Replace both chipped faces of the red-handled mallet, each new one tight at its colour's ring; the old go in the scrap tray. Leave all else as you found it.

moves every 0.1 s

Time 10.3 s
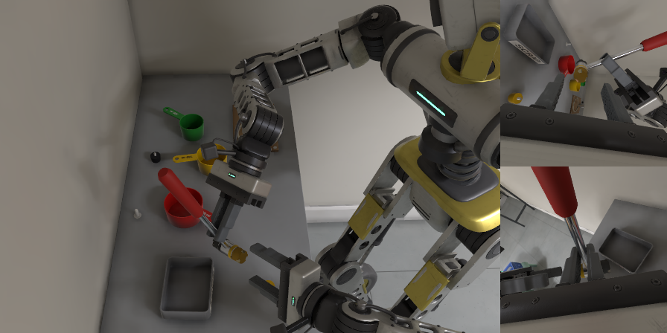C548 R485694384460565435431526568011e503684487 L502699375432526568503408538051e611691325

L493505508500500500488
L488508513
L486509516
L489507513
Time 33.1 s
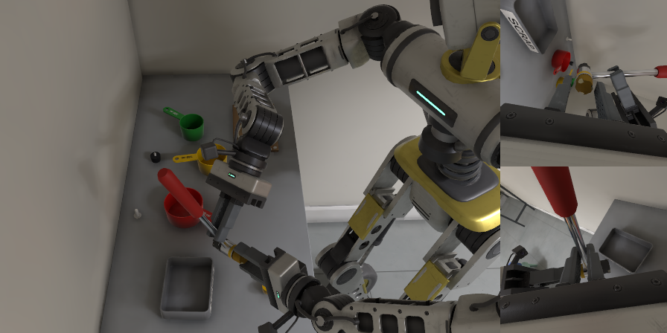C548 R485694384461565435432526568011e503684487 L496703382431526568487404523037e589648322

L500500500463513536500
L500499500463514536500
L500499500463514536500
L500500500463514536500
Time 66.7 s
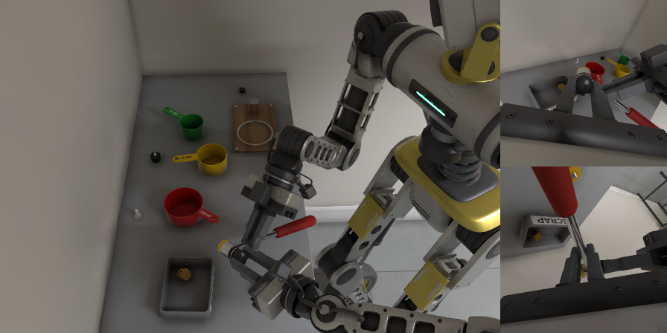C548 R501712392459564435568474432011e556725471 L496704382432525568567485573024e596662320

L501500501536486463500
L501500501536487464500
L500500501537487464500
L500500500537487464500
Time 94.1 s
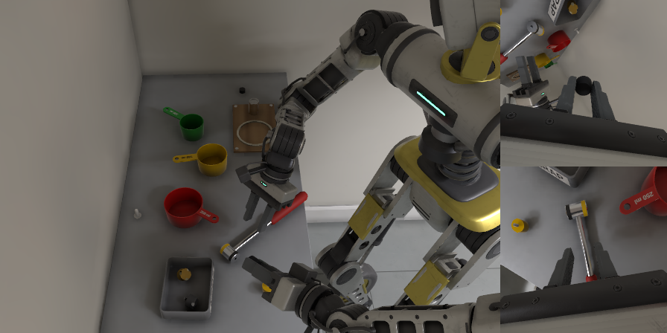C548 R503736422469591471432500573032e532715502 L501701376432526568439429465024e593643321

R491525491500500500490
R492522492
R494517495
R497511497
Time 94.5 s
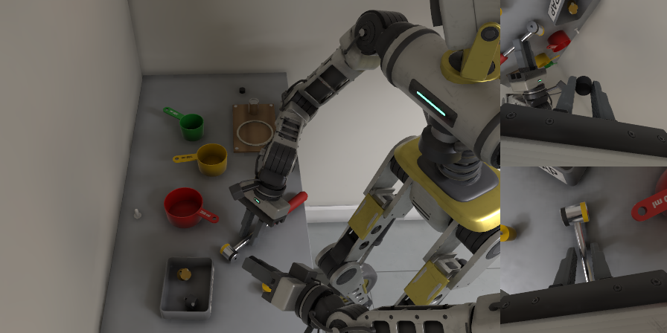C548 R500745419469591471432500573023e533716502 L501701376432526568439429465024e593643321

R498505498e504503498
hold
R500500500
hold
R500500500500500500494
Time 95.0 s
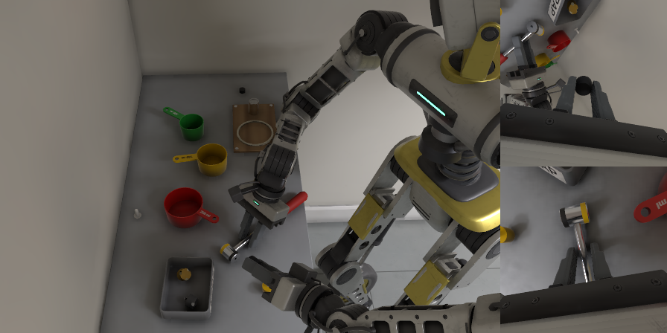C548 R500746418469591471432500573023e535717501 L501701376432526568439429465024e593643321

hold
hold
hold
R500500500500500500483
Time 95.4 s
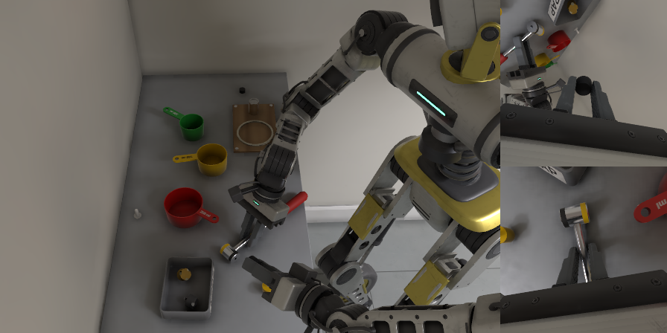C548 R500746418469591471432500573010e534717501 L501701376432526568439429465024e593643321

hold
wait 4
R500497500
R500492500
R500481499
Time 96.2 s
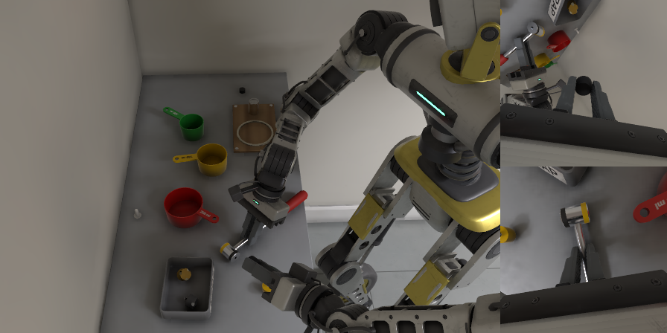C548 R500745418469591471432500573011e534716501 L501701376432526568439429465024e593643321

R500471498499500500500
R501463491495500501500
R501459482491500502500e493498484
R501460471486500503500e497501480
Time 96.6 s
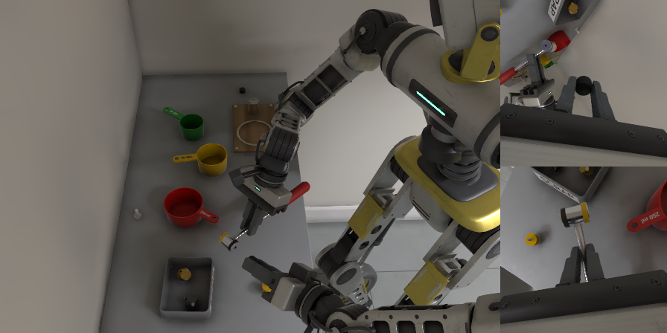C548 R500730414468588465432504573011e530715496 L501701376432526568439429465024e593643321

R502463463482501503500e501503479
R502466460480501503500e503504480
R502468462481500503500e504504482
R502476472485500503500
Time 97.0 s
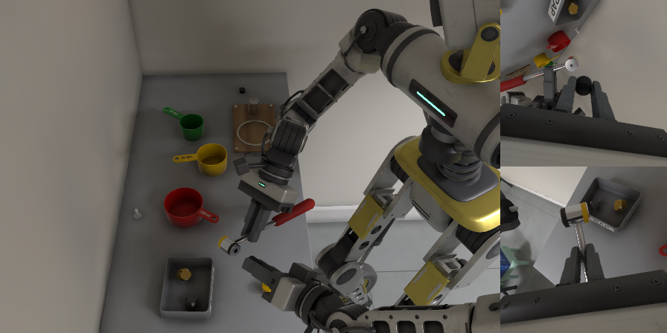C548 R500715398464574443432521570011e531716487 L501701376432526568439429465024e593643321

R501485483491500502500
R501493492496500501500
hold
hold
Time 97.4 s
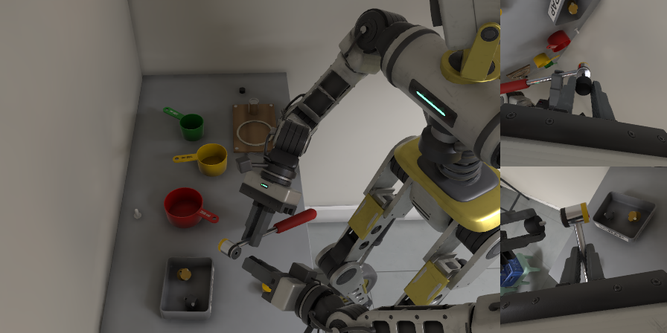C548 R501711393463568437431525568011e531717485 L501701376432526568439429465024e593643321

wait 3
R500500501
hold
R501500500499500500500
hold
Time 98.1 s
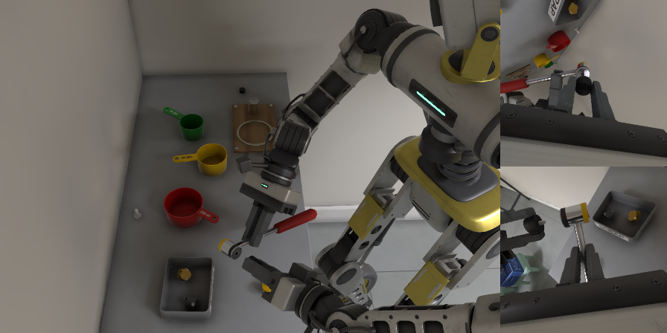C548 R501711393463568437431526568011e532717485 L501701376432526568439429465024e593643321

hold
L498501503
L495502506499500499500
L492503509
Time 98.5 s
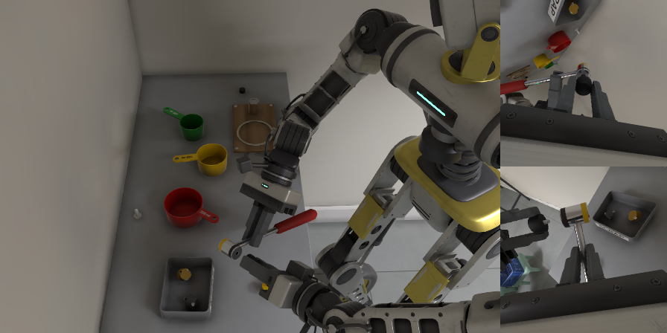C548 R501711393463568437431526568011e532717485 L500702378432527568438430466024e592643321

L491504510
L494504507
R500499500 L496501504498501501500
L498500502491504508500
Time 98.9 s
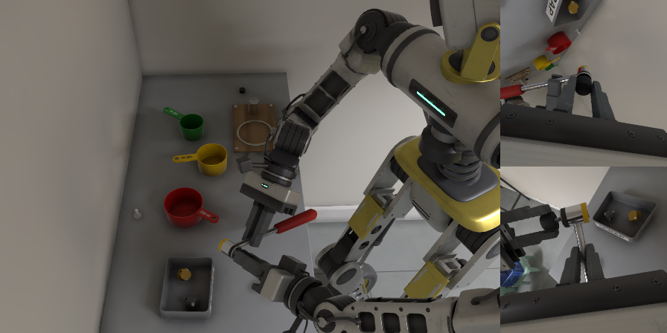C548 R501711393463568437431526568011e532717485 L497703381432527568439427469024e589645323

L499500501484506516500
L499501501481507519500
L499500501481508520500
L499500501480508520500
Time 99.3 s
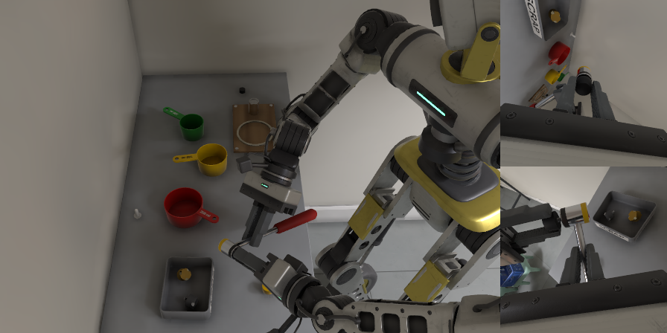C548 R501711393463568437431526568011e532717485 L497703381432527568461408498024e590648322

L499500501480508519500
L499500501481508519500
L499500501481508519500
L499500501484506516500
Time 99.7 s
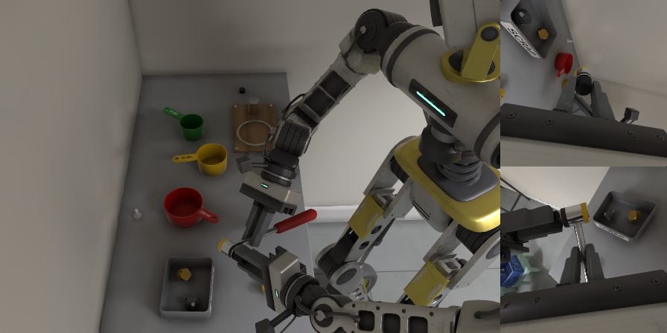C548 R501711393463568437431526568011e532717485 L496703382432527568490405528024e591651321

L499500501488505512500
L499501501489504510500
L499500501488505512500
L500500501479509521500
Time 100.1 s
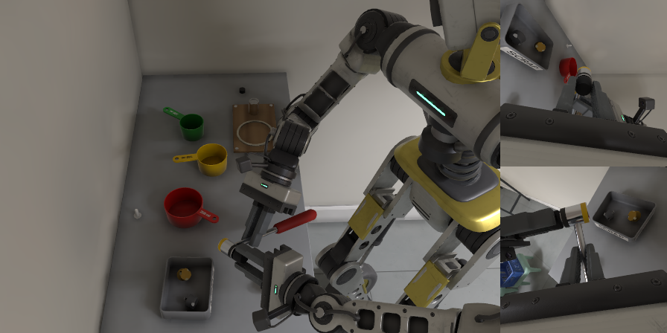C548 R501711393462568437432526568011e532717485 L496703382432527568511412546024e592654321

L500500501469512530500
L500500501465514535500
L500500501465515535500
L500500501465515535500
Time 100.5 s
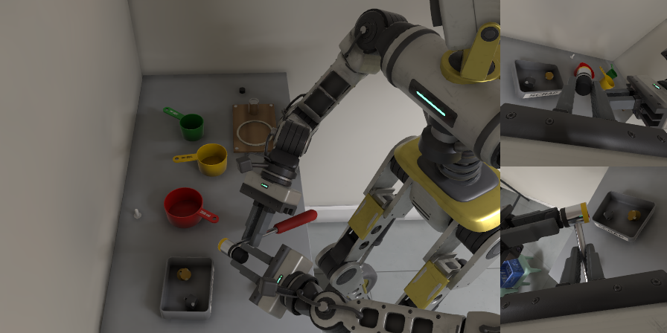C548 R501711393462568437432526569011e532717485 L496703382432527568558464573024e594659320

L500500501464515535500
L501500501464515535500
L501500501465515535500
L501500501465516535500
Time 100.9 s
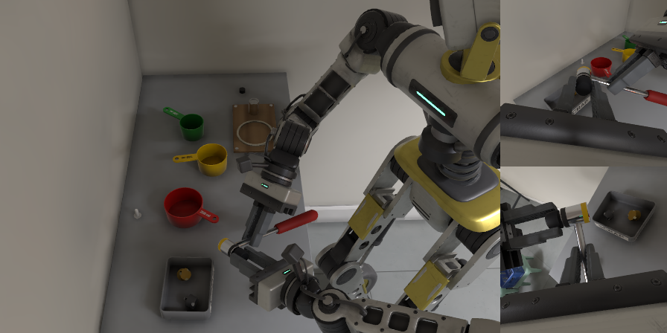C548 R501711393462568437432526569011e532717485 L496703382431527568572538558024e597665320

R500499500500498501500 L501500501464516534500
L501500501464516534500
R500500501501498501500 L501501501464516534500
R500500500501498501500 L501501501464516534500
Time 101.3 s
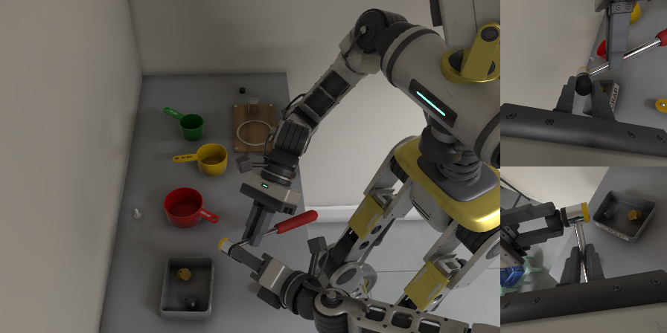C548 R501711393463568437432526568011e532717485 L496703383432527568544589508024e598670320

R500499500 L500501500465515535500
L500501500465515535500
L500501500464515535500
L500500500464515535500
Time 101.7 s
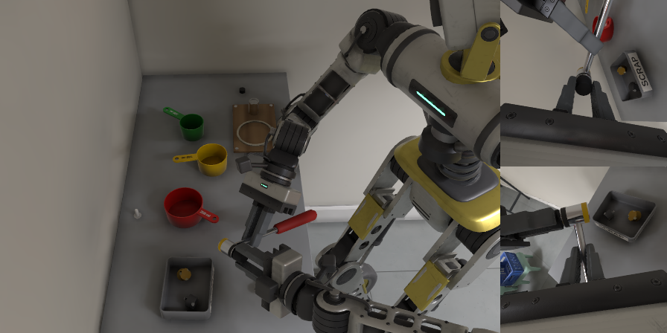C548 R501711393463568437431526568011e532717485 L496703382433528569489588454024e600675321

L500501501465515535500
L500501500465515535500
L500501500465515536500
L500500500465515536500e503511504
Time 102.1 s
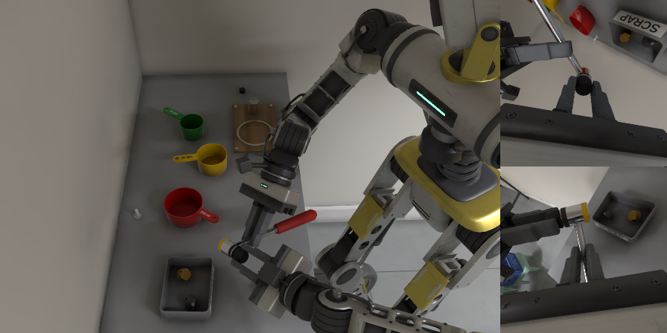C548 R501711393463568437431525568011e531717485 L496704382433528569440535428024e602682323

L500500501465515535500
L500500501465515535500
L500501501465515535500
L500500500465515535500
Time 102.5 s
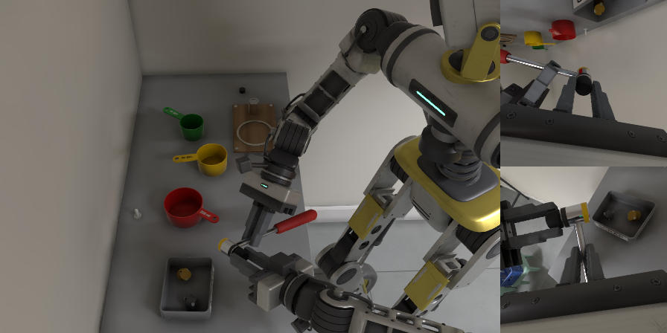C548 R501711393463568437431525568011e532717485 L496704382432528568427461443024e602686325

L500500500465516536500
L500500500464516536500
L500501500464515535500
L500500501464515535500
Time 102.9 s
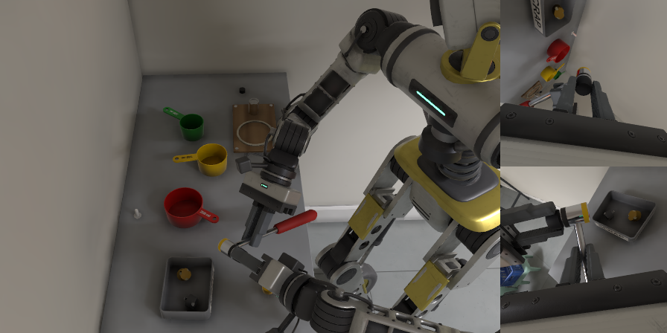C548 R501711393463568437431526568011e532717485 L496703382432527568457410493024e603692328

L500500501464515535500e500506504
L500500500464515535500
L500500500467515532500
L500501500479509520500
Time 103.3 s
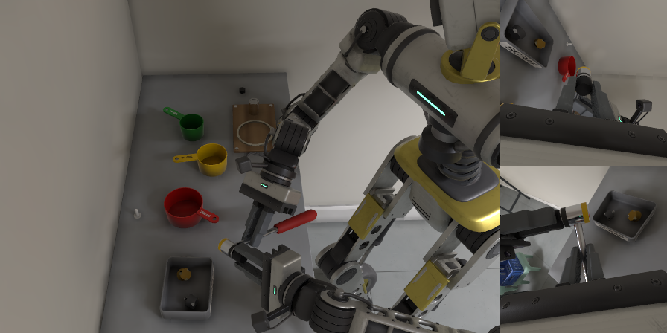C548 R501711393463568437431526568011e532717486 L496703382433527569507410543024e603695330

L500500500492503507500
hold
hold
L500501500500499501513
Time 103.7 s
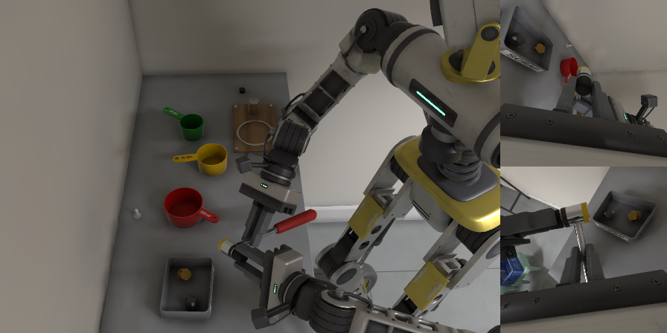C548 R501711393463568437431526568011e532716486 L496703382433527569510411545024e603695330

hold
hold
R500500500500501500500
L500499501502499497500
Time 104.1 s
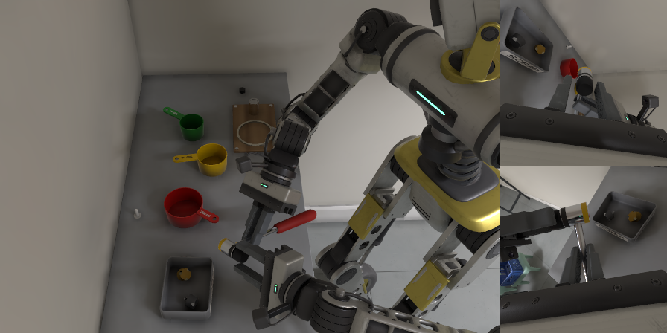C548 R501711393463568437431525568011e532716486 L496704382432527568510411545037e604696330

L500499501515494484500
L500500500529489471500
L500500499536486465500
L500500500537485464500e499489493
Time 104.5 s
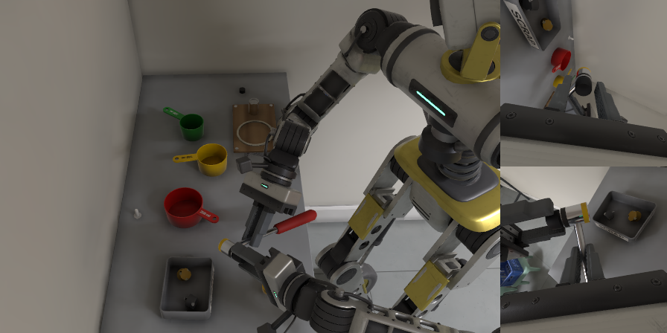C548 R501711393463568437431525568011e532717485 L496703382432527568465406503037e603694329

L500500501536485464500
L500500500536485464500
L500500500537486464500
L500499500537486464500
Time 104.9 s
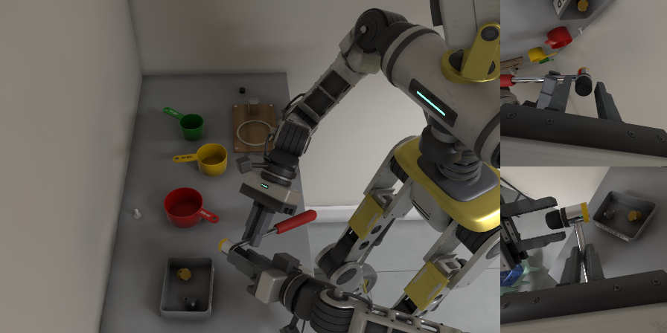C548 R501711393463568437431525568011e532717485 L496703382432527569429451449037e603689326

L501500500536485463500
L501500500536485463500
L500500500537485464500
L500500500537485464500e497486494
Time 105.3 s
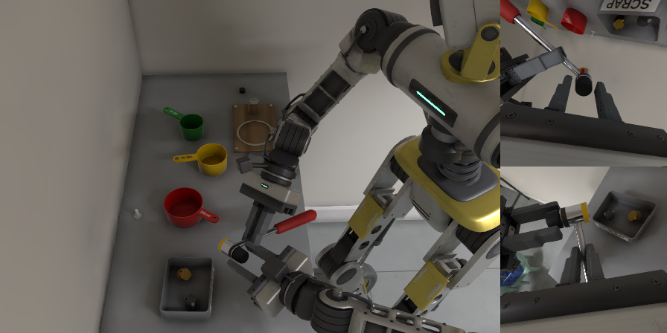C548 R501711393463568437431525568011e532717485 L496704383432527568437526427037e602684324

L500500500536485464500
L500499500536486464500
L500500500537486464500
L500500500537485464500
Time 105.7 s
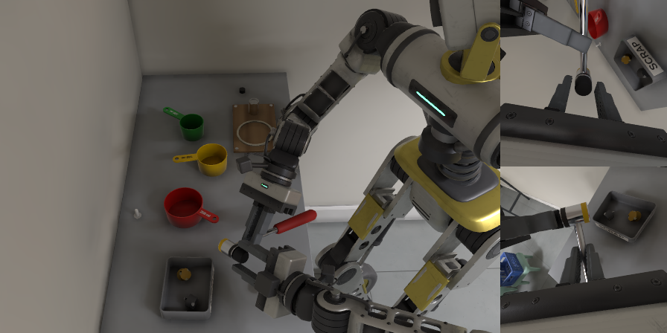C548 R501711393463568437431525568011e532717485 L496704382432527568483585450037e601678322

L500500500536485464500
L501500500536486464500
L501500500536486464500
L500500500536486464500
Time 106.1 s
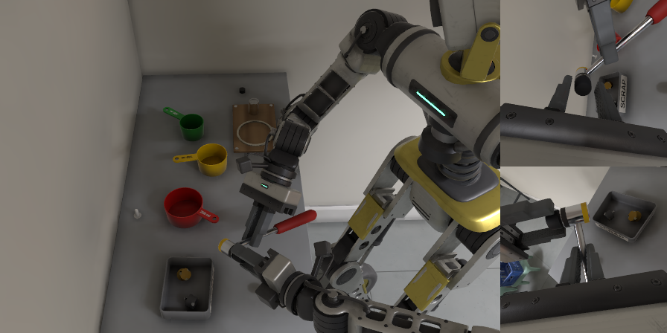C548 R501711393463568437431525568011e532717485 L496703382432527568540592504037e599672320

L500500500536485464500
L500500500536485463500
L500499500537486464500
L500499500537486464500
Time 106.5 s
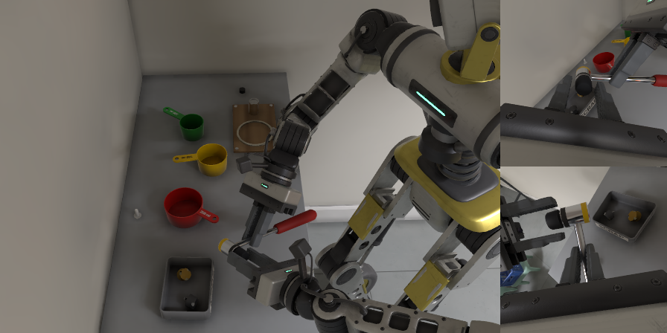C548 R501711393463568437431525568011e532717485 L496703382432527568572541556037e597667320

L500500500536486464500
L500500501536486464500
L500500501536485464500
L500500500536485464500
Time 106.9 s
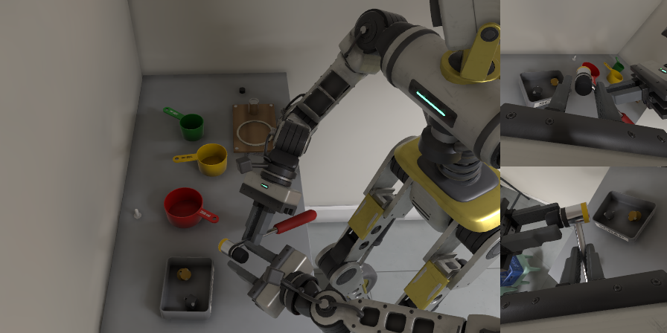C548 R501711393463568437431525568011e532717485 L496703382432527568559466573037e595661320

L500500500536486464500
L500500500536486464500
L500500500536486464500
L501500501534487467500
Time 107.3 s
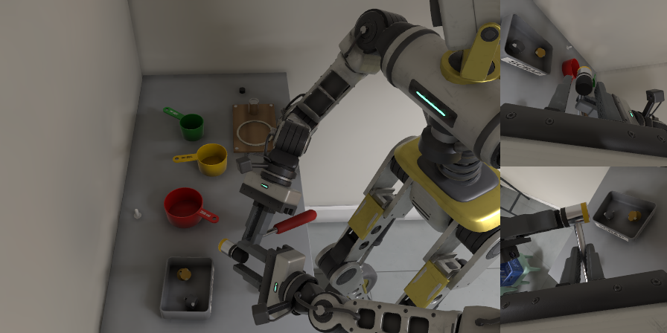C548 R501711393463568437431525568011e532717485 L496704383432527568511412546037e593656320

L500500500521491479500
hold
L500499500501500499500
L500500500500500500463
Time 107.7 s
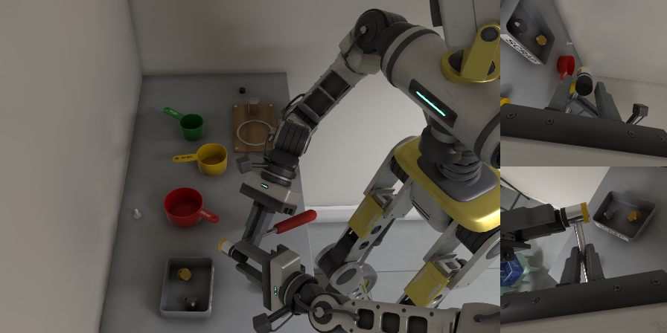C548 R501711393463568437431525568011e532717485 L496704382432527568497406534037e592654321

L500500500
hold
hold
L500500500497501503500
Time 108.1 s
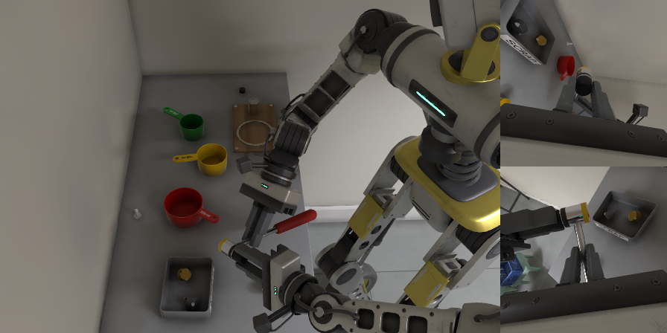C548 R501711393463568437431525568011e531717485 L496704382432527568497406535024e592654321

L500500500485506515500
L501500500471512529500
L501500500465515535500
L501500500464515536500
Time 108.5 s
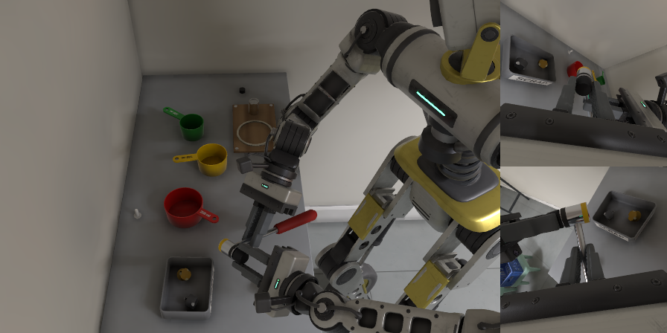C548 R501711393462568437431525568011e532717485 L496704382432527568540437566024e594658320

L500500501464515536500
L501500500463516536500
L501500500463516536500
R500499501499499500500 L501500500464516536500
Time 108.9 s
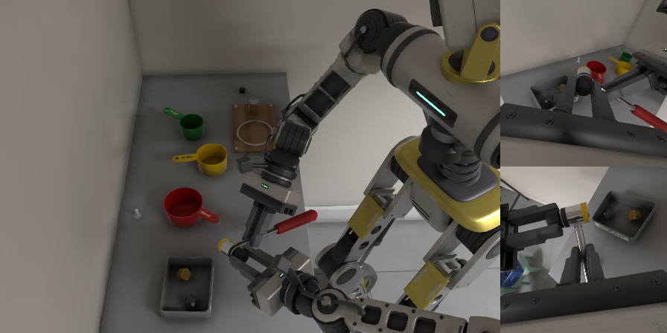C548 R501711393462568437432526569011e532717485 L496704382431527567572510569024e596663320

L501500501464516535500
L501500500464516535500
L501500500463516535500
L501501500463516536500
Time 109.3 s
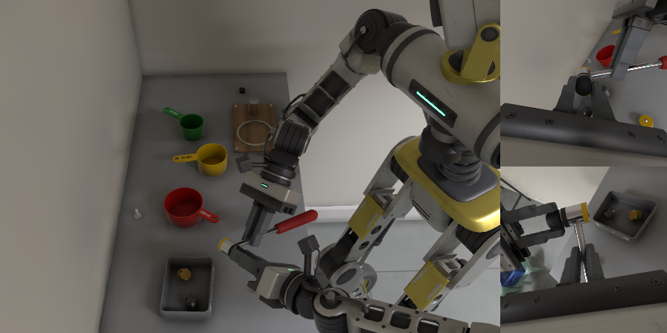C548 R501711393463568436432527568011e532717485 L496703383431527568558576529024e598669320

L501501500463516535500
L501501500463515535500
L501500500463515535500e502509502
L501501500463515535500
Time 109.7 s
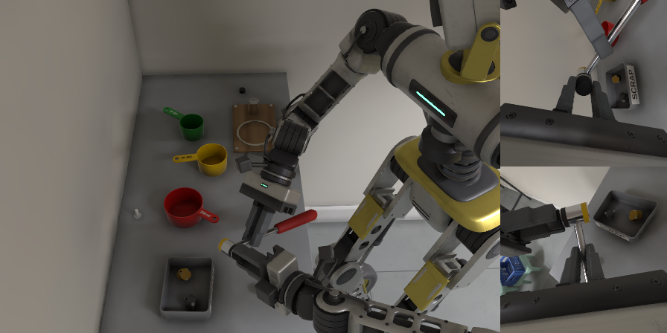C548 R501711393463568436431527568011e532717486 L496703383432527568509595471024e600675321

L500501500463515535500
L500501500463515536500
L500500500463515536500
L501500500463515536500
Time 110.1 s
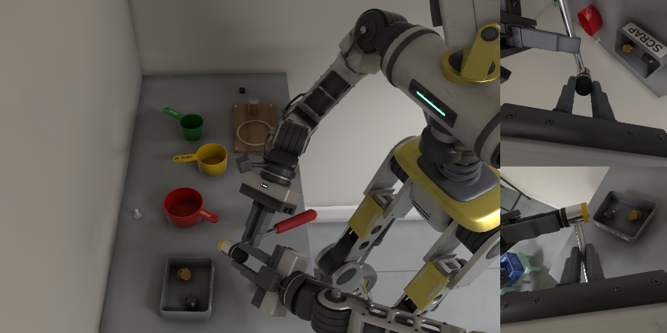C548 R501711393463568436431526568011e532717486 L496703383432527568453556432024e601681323

L501500500463514536500e502509503
R500499500 L501500500464514536500
L500500500464515535500
L500500500463515535500
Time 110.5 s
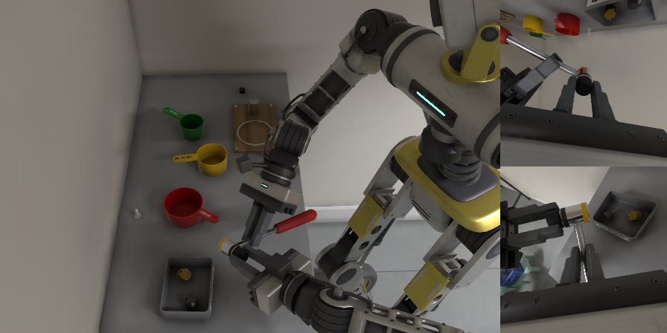C548 R501711393463568436431526568011e532717486 L496703383432527568427483434024e602686324

L501501500463515536500
L501501500463515536500
L500500500463515536500
L500500500463516536500
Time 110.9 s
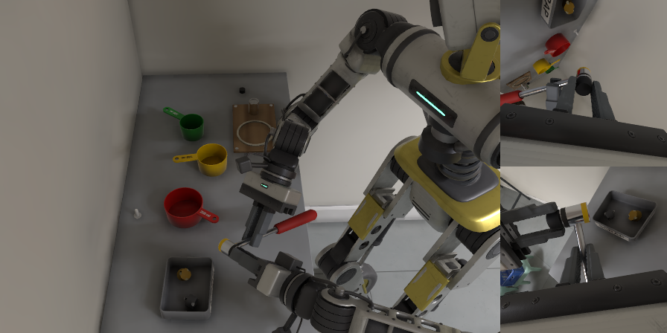C548 R501711393463568436431526568011e532717485 L496704383432527568446419477024e603691327

L501500500463516536500
L501500500463515535500e500506504
L501500500463515535500
L500501500466514533500
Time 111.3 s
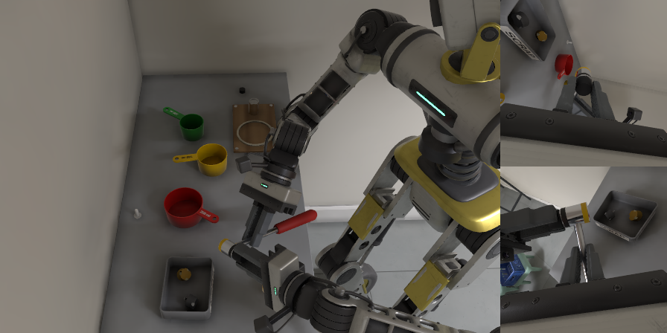C548 R501711393463568436431526568011e532717486 L496703383432527568497406534024e603695330

L500501500479509521500
L500500500492504507500
L501500500498501501500
hold
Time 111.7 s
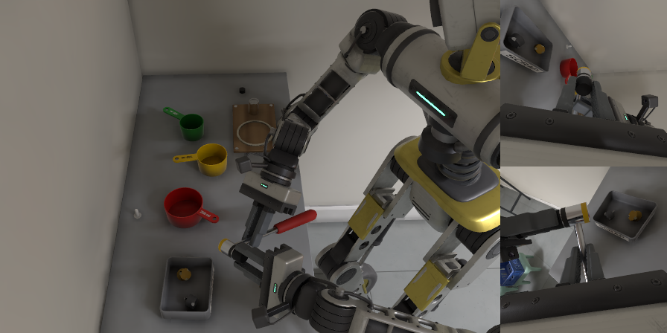C548 R501711393463568436431526568011e532717486 L496704383432527568511412546024e603696331

hold
L500500500500500499513
hold
hold
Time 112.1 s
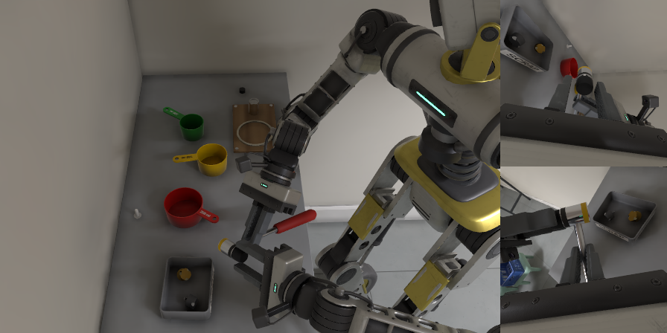C548 R501711393463568436431526568011e532717486 L496704383432527568510412546037e603696331

hold
L500500500502499498500
L500500500515494485500
L500499500529489471500
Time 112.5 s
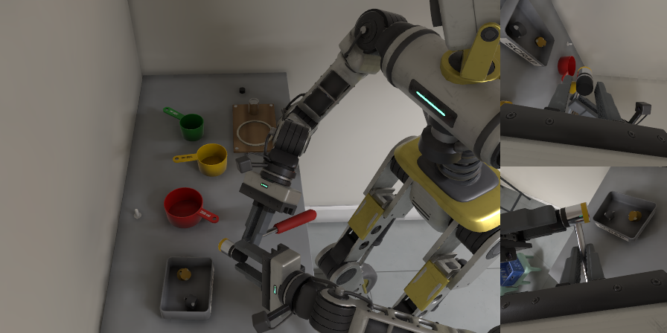C548 R501711393463568436431526568011e532717486 L496704383432528568493405532037e603696330

L500499500536486465500e500490493
L500500500537485464500
L500500500536485464500
L500500500536485464500
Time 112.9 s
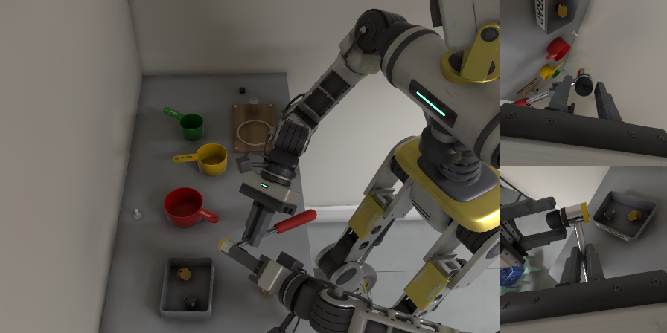C548 R501711393463568436431526568011e532717486 L496704383432527568443422474037e603692328

L501500500537485464500
L501500500537486464500
L500499500536486464500
L500500500536485463500e497485493
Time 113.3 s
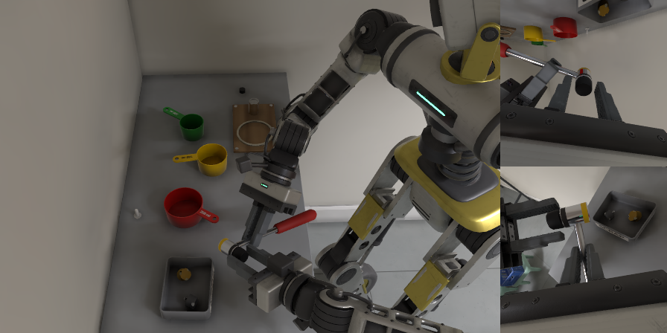C548 R501711393463568436431526568011e532717486 L496704383432527568427487433037e602687325

L500500500537485463500
L500500500537485464500
L500500500536485464500
L500500500536486464500
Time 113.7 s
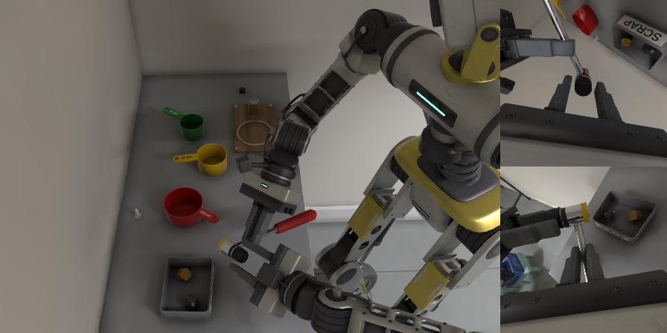C548 R501711393463568436431526568011e532717486 L496704383432527568457560433037e601682323

L500500500537486464500e496483495
L500500500537485464500
L500499500536485464500
L501500500536486464500
